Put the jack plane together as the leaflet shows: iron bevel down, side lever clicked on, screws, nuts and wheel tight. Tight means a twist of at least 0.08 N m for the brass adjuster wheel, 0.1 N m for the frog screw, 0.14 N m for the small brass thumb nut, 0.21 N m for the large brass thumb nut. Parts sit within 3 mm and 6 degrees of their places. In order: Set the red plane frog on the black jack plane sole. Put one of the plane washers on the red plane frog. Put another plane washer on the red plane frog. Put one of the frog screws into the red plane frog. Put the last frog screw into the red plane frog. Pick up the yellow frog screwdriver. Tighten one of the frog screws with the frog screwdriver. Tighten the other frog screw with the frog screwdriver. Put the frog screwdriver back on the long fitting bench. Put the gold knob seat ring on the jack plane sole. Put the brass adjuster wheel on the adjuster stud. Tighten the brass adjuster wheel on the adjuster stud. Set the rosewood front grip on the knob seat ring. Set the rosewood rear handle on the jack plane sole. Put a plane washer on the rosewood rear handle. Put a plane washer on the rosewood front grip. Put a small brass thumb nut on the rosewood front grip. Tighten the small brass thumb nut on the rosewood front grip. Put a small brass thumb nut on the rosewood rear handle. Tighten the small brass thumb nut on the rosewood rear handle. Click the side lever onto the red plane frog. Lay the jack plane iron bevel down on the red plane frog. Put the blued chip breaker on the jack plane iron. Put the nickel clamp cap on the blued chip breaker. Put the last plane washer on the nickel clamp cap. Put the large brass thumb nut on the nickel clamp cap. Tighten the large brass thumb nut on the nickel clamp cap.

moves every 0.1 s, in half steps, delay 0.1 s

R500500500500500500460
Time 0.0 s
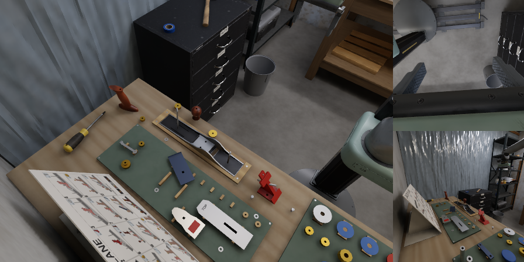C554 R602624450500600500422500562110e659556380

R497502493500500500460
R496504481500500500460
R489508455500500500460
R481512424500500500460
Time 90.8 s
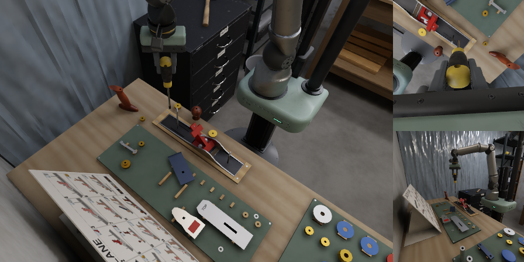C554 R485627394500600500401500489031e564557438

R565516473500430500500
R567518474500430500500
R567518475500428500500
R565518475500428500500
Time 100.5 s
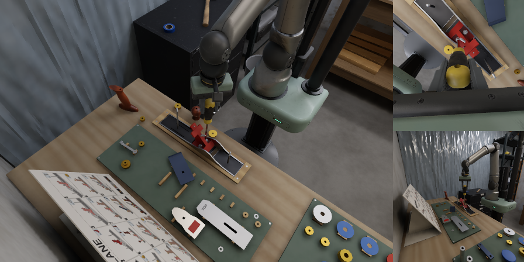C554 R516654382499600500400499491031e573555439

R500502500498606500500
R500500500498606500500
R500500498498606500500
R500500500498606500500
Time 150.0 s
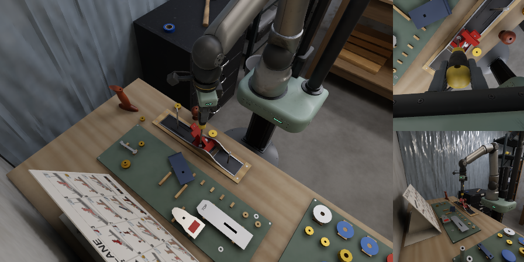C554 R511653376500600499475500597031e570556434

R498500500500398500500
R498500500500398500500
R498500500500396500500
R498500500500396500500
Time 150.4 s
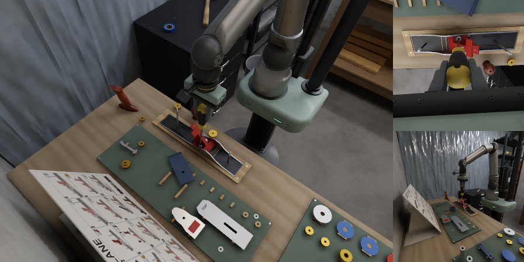C554 R511654376500600500413500550031e570556434

R498500500500396500500
R500500498500396500500
R500500498500396500500
R500500500500396502500
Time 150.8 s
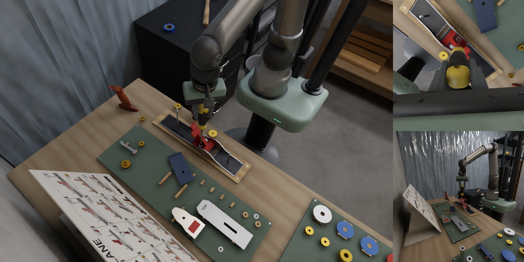C554 R511654376500600500404500472031e569556434

R500500500500404502500
R500502500500442500500
R500506500500480500500
R498504502
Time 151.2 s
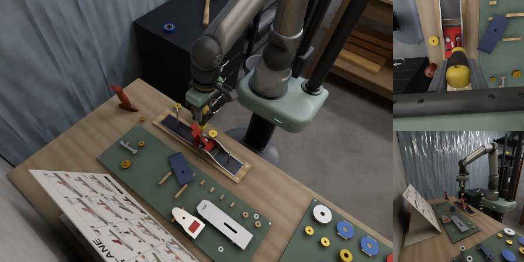C554 R511654376500600500441500419031e569556434

R495502503
R493502505
R493502505
R493502505
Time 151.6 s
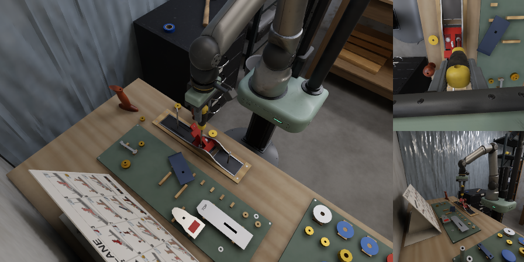C554 R510654376501600499442500418031e568556434

R495502503
R500504500
R505506497
R505506497
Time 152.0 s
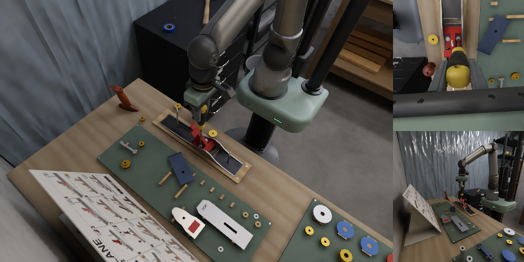C554 R510654377501600499442500418031e568556434

hold
hold
R500502500500546500500
R502500500500592500500
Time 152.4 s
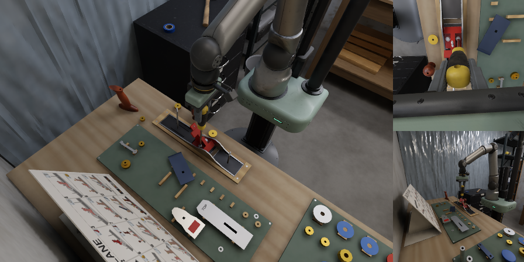C554 R510655376500600500442500418031e568556434

R502500500500604500500
R502500500500606500500
R502500500500606500500
R502500500500604500500
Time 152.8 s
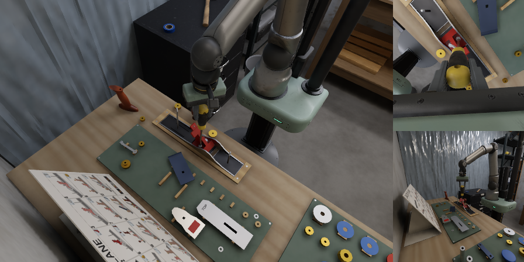C554 R511655376499600500402499480031e569556434

R500500500498606500500
R500500498498606500500
R500500498500606500500
R500500498500604500500
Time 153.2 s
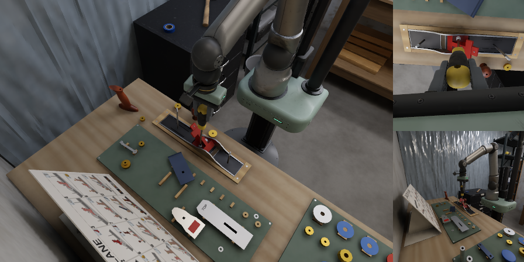C554 R511655376500600500419500558031e569556433

R500500498498604500500
R500500498498606500500
R501500496498606502500
R501500496498604502500
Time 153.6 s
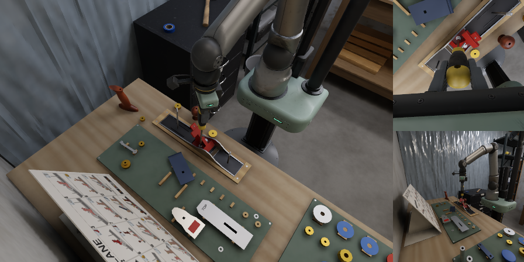C554 R511655376500600500486500599031e569556433

R498500498498604500500e506500493
R498500498498596500500
R500494498500554502500
R500490500498504502500
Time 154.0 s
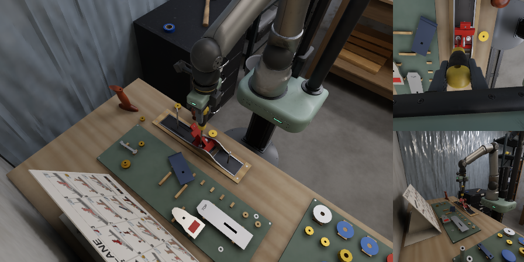C554 R511655376500600500560499580031e570556431

R500492502500452500500
R500498502500412500500
R500500502500398500500
R502500502502398500500
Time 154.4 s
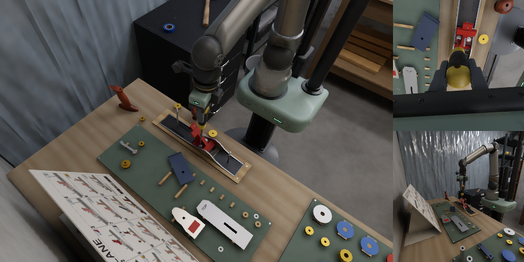C554 R511653376500600499534501594031e571556433

R502500502502398500500
R500500502500396500500
R500500502500396500500
R498500502500398500500
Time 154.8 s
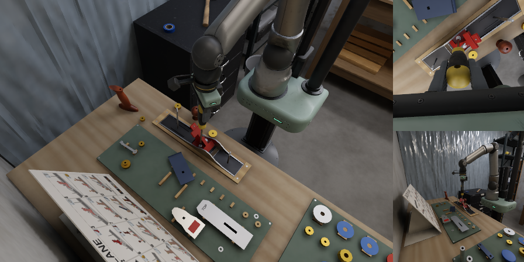C554 R511654376500600500456500590031e570556433

R498500500500398500500
R498500500500396500500
R498500498500396500500
R498500498500396500500
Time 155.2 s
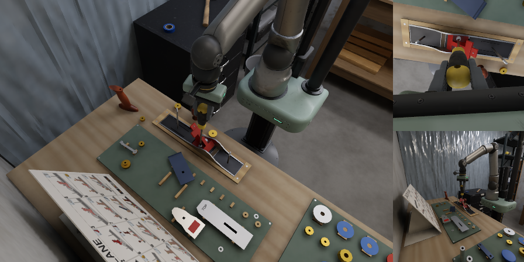C554 R511654376500600500405500531031e570556433

R500500498500396502500
R500500498500396502500
R500500500500398500500
R500502500500404500500
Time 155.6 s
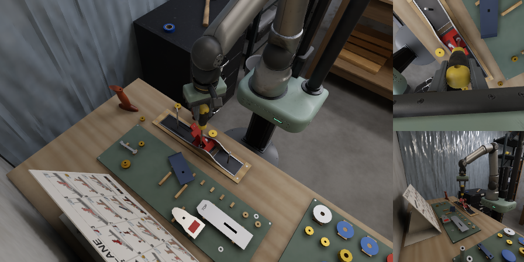C554 R511654376500600500412500453031e569556433

R500504500500440500500
R500504500
R498504502
R495502505
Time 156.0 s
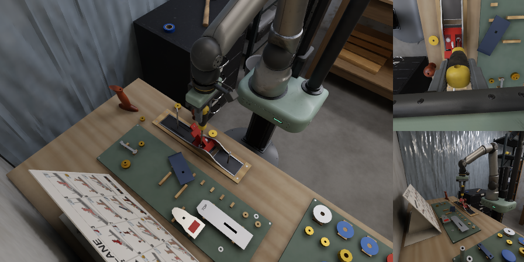C554 R511654376500600500442500419031e569556433

R493502505
R493502505502500502500
R495502503
hold
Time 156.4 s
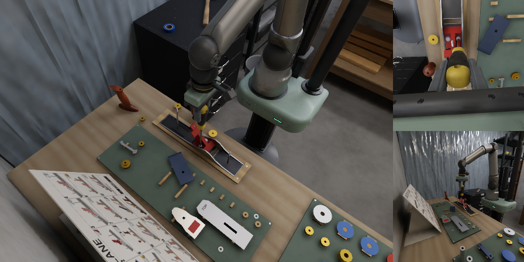C554 R510654376501600499442500418031e569556433

R500504500
R505504497
R505504497
hold
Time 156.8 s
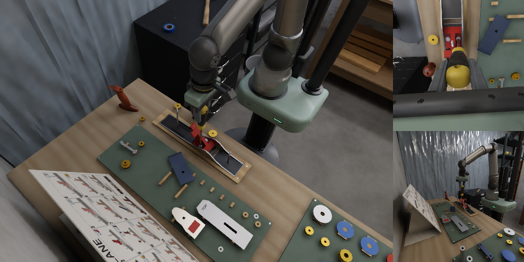C554 R510655376500600500442500419031e569556433

hold
R500502500500546500500
R502500500500590500500
R502500500500604500500
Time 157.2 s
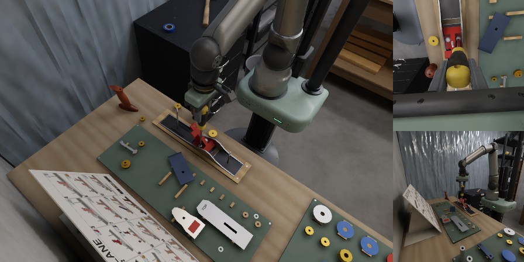C554 R510655376500600500431500428031e569556433

R502500500500606500500
R502500500500606500500
R502500500500606500500
R500500500498604500500
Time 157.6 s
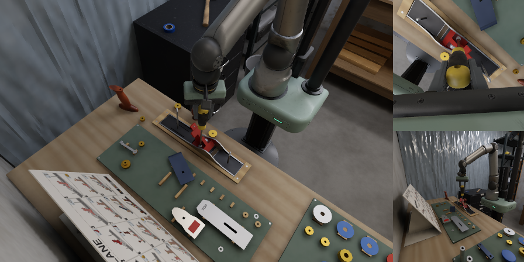C554 R511655376500600500400500501031e569556433

R500500498500604500500
R500500498500606500500
R500500498498606500500
R500500498500606502500
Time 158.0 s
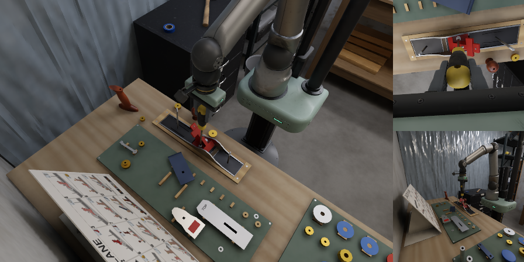C554 R511655376500600500432500573031e570556433

R501500496500606502500
R500500498498604500500
R500500498498604502500
R498500498498606502500
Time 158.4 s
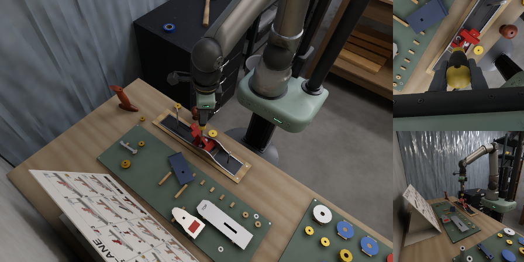C554 R511655376500600500506500600031e570556432

R498500498498596500500
R498494498500554500500
R500490500500504502500
R500492502498452502500
